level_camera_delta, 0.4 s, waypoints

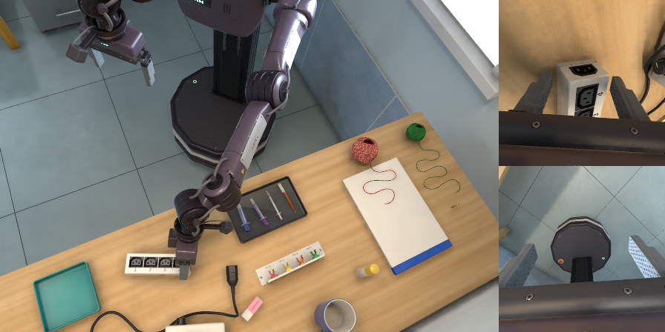R -210 665 492, 0 100 0, -94 0 35, 110. L -77 960 128, -10 89 -43, 0 -44 -90, 69. Camera 995, 9 92 38, 100 -9 0

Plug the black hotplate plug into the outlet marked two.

R500500500500500500500 L500500499500500500494
